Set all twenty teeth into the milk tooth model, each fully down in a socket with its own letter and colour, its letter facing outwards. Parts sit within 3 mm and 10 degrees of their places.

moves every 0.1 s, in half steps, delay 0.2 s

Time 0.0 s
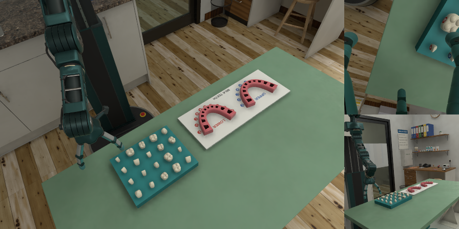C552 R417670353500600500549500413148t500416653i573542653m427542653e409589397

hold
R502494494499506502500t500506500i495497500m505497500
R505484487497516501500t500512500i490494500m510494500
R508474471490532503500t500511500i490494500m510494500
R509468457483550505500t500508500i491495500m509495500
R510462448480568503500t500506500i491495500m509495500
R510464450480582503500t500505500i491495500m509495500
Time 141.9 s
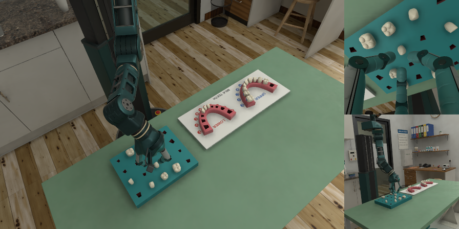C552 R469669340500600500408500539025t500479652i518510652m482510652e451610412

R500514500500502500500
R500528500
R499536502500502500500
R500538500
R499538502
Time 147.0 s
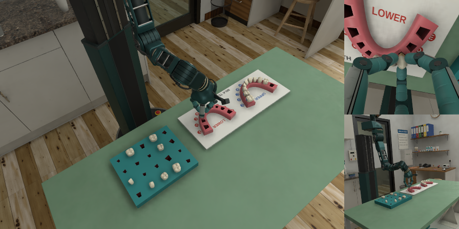C552 R514675394500600500407500464014t500485652i513507652m487508652e462623443

R500510500i494496497m506494497
Rm506494496
Ri494496497m506494496
Ri494496497m506494497
Ri494495497m506494497
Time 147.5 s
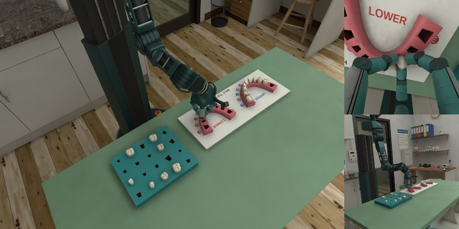C552 R514678394500600500407500464014t500485652i513507652m487508652e462623444

Rt500504498i495497497m505495497
Rt500501499i498499499m502498499
Rt500499500i501500500m499500500
Rt500499500i501501500m499501500
Rt500498500i502501500m498501500
R500502500t500498500i502501500m498501500
Rt500498500i502501500m498501500
Rt500498500i502501500m497501500
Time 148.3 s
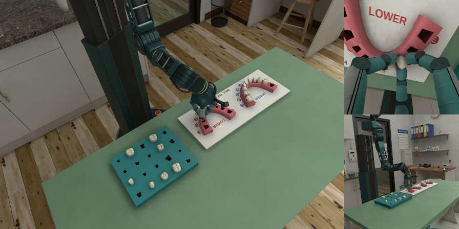C552 R514678394500600500407500464017t500483652i514508652m486508652e462623444

R500500500t500496500i504502500m496502500
R500492500t500494501i506503501m494503501
R500482500m496502501
R501472498t500498501i502501501
R501466498
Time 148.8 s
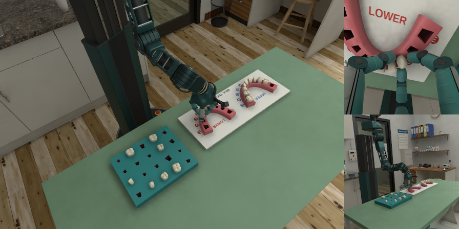C552 R514678394500600500407500464026t500478652i518510652m482511652e462623444

R498464487500504500500t500501500
R493466472502508501500t500499500i501500500m499501500
R486470444502516501500
R478474420503526499500
R465482402504534499500
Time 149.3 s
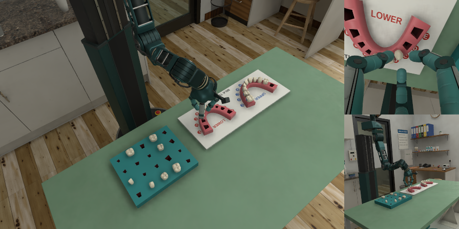C552 R513670391500600500406500466031t500476653i520512653m480512652e463622441

R453492396506540502500
R445498395504542501500
R441500393502542501500
R438500396501542503500
R434500395499542502500
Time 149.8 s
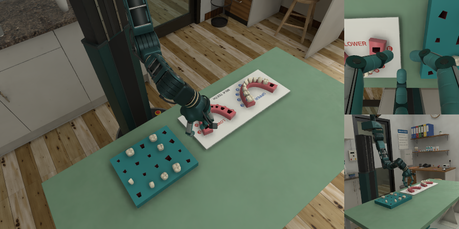C552 R503666367501600505400501497033t500475653i521512653m479512652e463616425

R429500397497542501500
R427500403496540501500
R433504420493534502500
R445508440492528504500
R463512461494520504500
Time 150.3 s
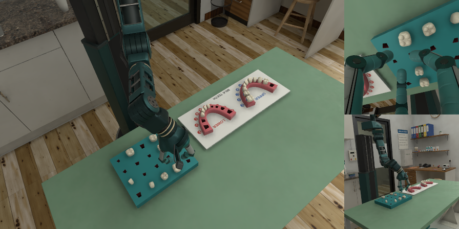C552 R486666340502600505406500534033t500475653i521512653m479512652e458606408

R478514477495512502500
R491510490
R497504497497502501500
R500500500
hold
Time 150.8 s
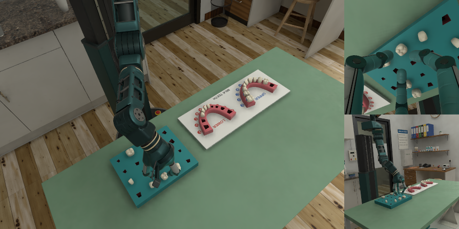C552 R477669330501600501413500549033t500475653i521512653m479512652e455601403

R501502503
R502514501500502500500
R500526500
R500534500500502500500
R500538500
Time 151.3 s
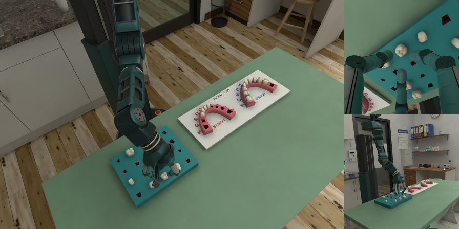C552 R477670330500600500413500550033t500475653i521512653m479512652e455602403

R500536500
R501530498
R500522500
R500512500t500504500i497498500m502499500
Rt500506500i495497500m504498500
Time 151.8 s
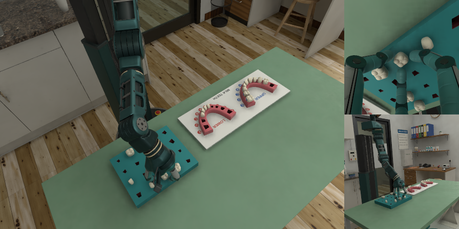C552 R477679330500600500414500551033t500475653i521512653m479512652e455598400

R499504502t500506500
Rt500506500i495497500m504498500
Rt500506500i496497500m504498500
Rt500502499i498499499m502499499
Rt500505497i494497497m506496497
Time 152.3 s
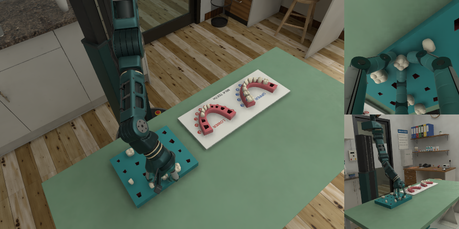C552 R477680329500600500414500551022t500482653i516509653m482510653e456596399

Rt500507496i491495495m509495495
hold
R501496503
R501486503
R499474502
R501464503
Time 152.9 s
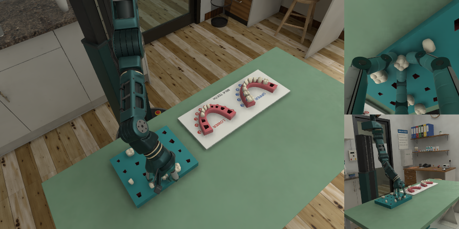C552 R477680329500600500414500551020t500483652i515509652m483510652e455597399

R508456507503496497500
R519454513506488496500
R537458528508476496500
R556462546508468496500
R568466565508460496500
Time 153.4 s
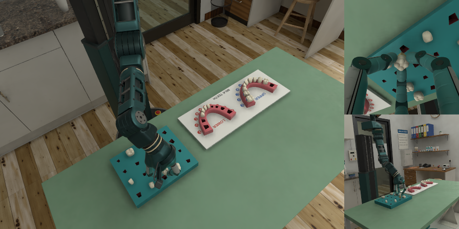C552 R478672330502600501413501549020t500483652i515509652m483510652e455601403

R572472582505454498500
R571484596503452499500
R565494602502452501500
R560500603499452502500
R559502602497452501500
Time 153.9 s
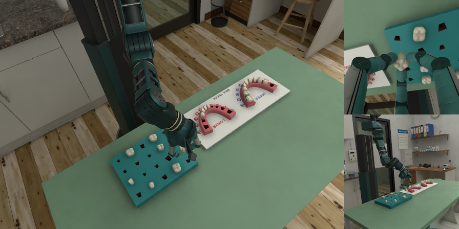C552 R495663349502600507401501513020t500483652i515509652m483510652e461608412

R553502605496454499500
R549502601496456499500
R538506588496462499500
R529512572496470499500
R518516549497480497500
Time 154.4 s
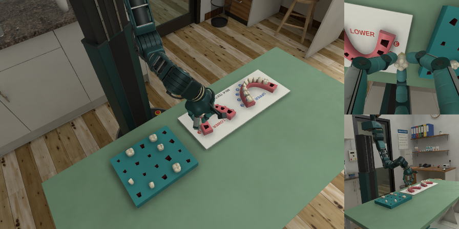C552 R510663376499600503405500470020t500483652i515509652m483510652e466617428

R511516529499490497500
R504510512499496497500
hold
R500500500500500500500
hold
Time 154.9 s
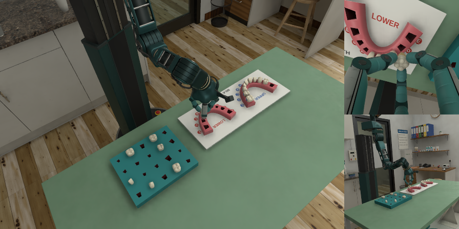C552 R514666388500600500411500455020t500483652i515509652m483510652e466620436

R500502500
R501512498500498500500
R503524497
R503530497500498500500
R501530498
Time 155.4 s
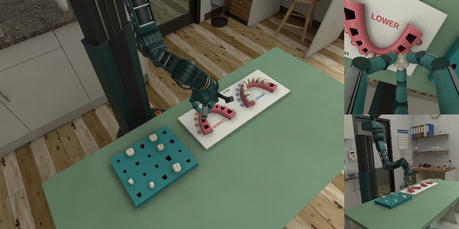C552 R514668388500600500411500454020t500483652i515509652m483510652e466620436

R500528500
R499528502i492497496
R499524502
R500520500
R500516500
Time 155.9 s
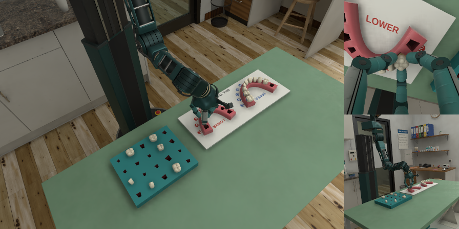C552 R515676388500600500412500453020t500483652i515509652m483510652e466620436

R500510500
hold
R500502500
Ri492497496
Ri492497496
Rt500504498i494498497m506497497
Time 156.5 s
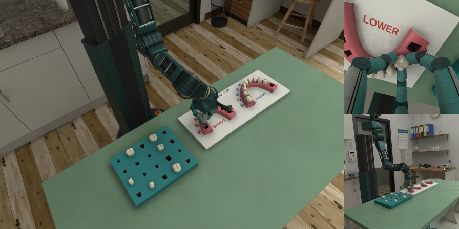C552 R515678388500600500412500453020t500483652i515509652m483510652e465621436

Rt500501499i498499499m502499499
Rt500499500i501500500m499500500
Rt500499500i501501500m499501500
Rt500498500i502501500m498501500
Rt500498500i502501500m498501500
Rt500497500i504502500m496502500
Rm496502501
Ri504502501m496502501
hold
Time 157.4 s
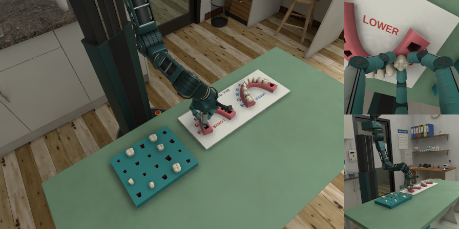C552 R515679388500600500412500453026t500479652i518510651m481511651e465621436

R500500500t500496500i505503501m494503501
R500492500i505503501m494504501
R500484500i505503501m494503501
R500472500i501501500m501500500
R499466497i499499500m503498500
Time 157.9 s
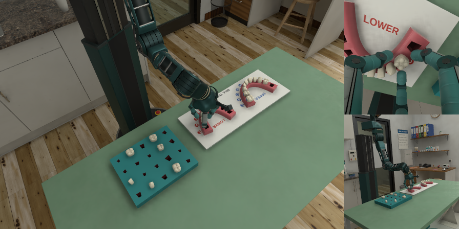C552 R515678388500600500412500453037t500475652i523513652m475514652e465621437

R494464487502504501500
R486466474502512501500t500503500i498499500
R472470449504526501500t500505500i496498500m504498500
R458474429503538503500t500505500i496498500m504498500
R440482414504550506500t500504500i496497500m504497500
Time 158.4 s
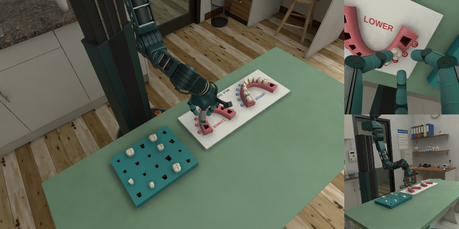C552 R513670385500600500410500457036t500475652i523513652m476514652e466620435

R425492409506558506500t500501500i499499500m502499500
R416498408507562505500t500504499i495497498m505497498
R413500411504564506500t500501500i498499500m502499500
R409500411501562504500t500502499i497498499m503498499
R406500413499562504500t500499501i500500501m500500501
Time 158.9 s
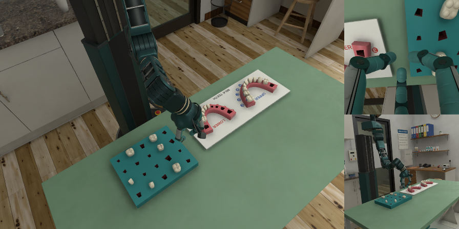C552 R497666363498600507400497502025t500481652i518511652m481511652e462615423

R402500413497562501500
R399500414496560501500
R395500419493558502500
R395500426491556501500
R407504439490548503500
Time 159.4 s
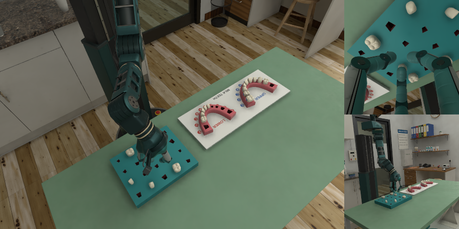C552 R469666338501600508420496560023t500481653i517510653m483510653e453609411

R425508454492538504500
R451514471492526504500
R469514485494516504500
R488510493497508503500
R497502497497502501500
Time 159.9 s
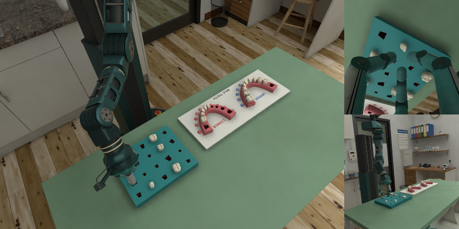C552 R449668325501600501446499584023t500481653i517510653m483510653e445603405

hold
hold
R501514503500504500500
R501528503500508500500
R501538503500506500500
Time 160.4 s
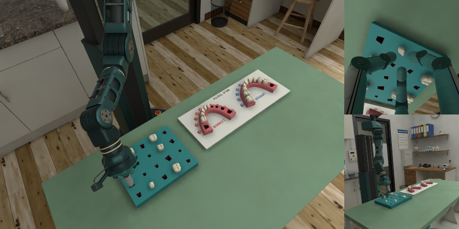C552 R448669325500600500448500585023t500481653i517510653m483510653e444603405

R500540500
R500536500
R500530500
R500520500
R500512500t500504500i497498500m503498500
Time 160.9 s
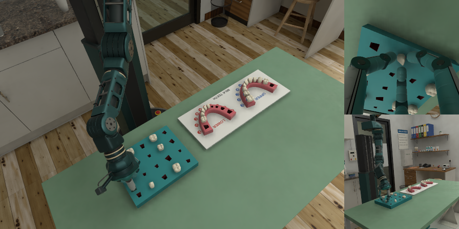C552 R448679325500600500451500587023t500481653i517510653m483510653e444602404

Rt500506500i495497500m505497500
Rt500506500
Rt500506500i495497500m505497500
Rt500501499i499499499m501499499
Rt500504497i495497497m505497497
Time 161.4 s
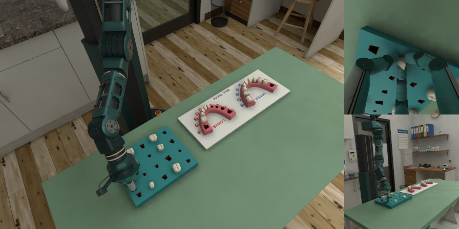C552 R448680325500600500451500587013t500486653i513507653m487508653e444600402

Rt500507496i491495495m509495495
hold
hold
R501496503
R501486503
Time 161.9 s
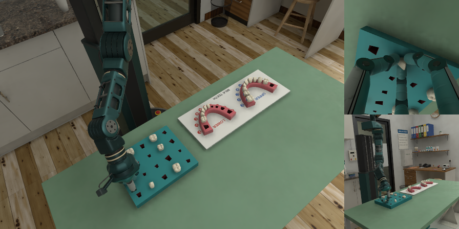C552 R448680325500600500451500587010t500487652i512507652m488507652e444600402

R499472502
R502464501
R508456501502490501500
R521454501506476502500
R538456505505452508500
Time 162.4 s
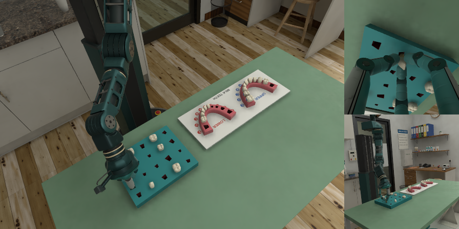C552 R448674325500600500450500587010t500487652i512507652m488507652e445603405

R555460512502432518500
R567462520499414525500
R574466525496402528500
R578470526494394528500
R577476528493392525500
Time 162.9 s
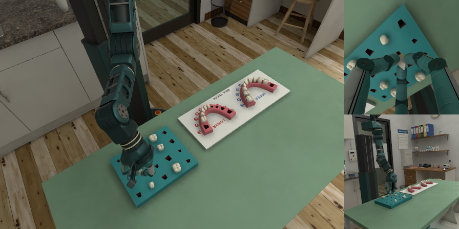C552 R461663328485599497412488546010t500487652i512507652m488507652e450602404

R576486532492394523500
R572496537492396521500
R572500537491396520500
R571502534489398519500
R571502534485400518500
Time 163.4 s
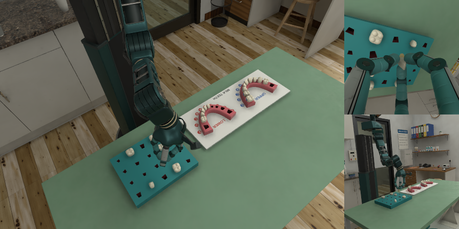C552 R478659335478594472412469465010t500487652i512507652m488507652e461606409

R569500533484400515500
R568502535481400517500
R567502537481400517500
R565500543481402518500
R564500547481404518500
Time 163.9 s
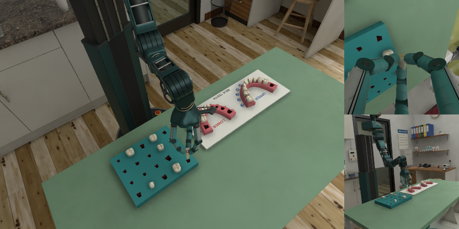C552 R499659344505584447488448416010t500487652i512507652m488507652e468611419

R559502555482404521500
R552500562485404524500
R546498568486404527500
R542498573489404530500
R534500576490408533500
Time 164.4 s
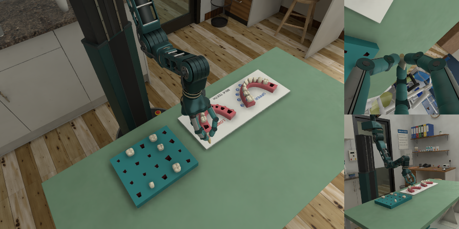C552 R516659358536581453563442449010t500487652i512507652m488507652e471617430

R530500577492410533500
R525500577494412534500
R523500578496412535500
R519500577496412535500
R515502576498414535500
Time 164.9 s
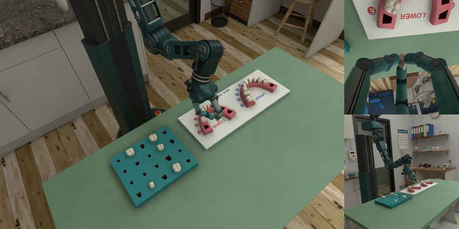C552 R523659377540589477592462515010t500487652i512507652m488507652e473620439

R509508576499414538500
R502516575498416540500
R498522565498424535500
R496526552499438527500
R500524534499456519500
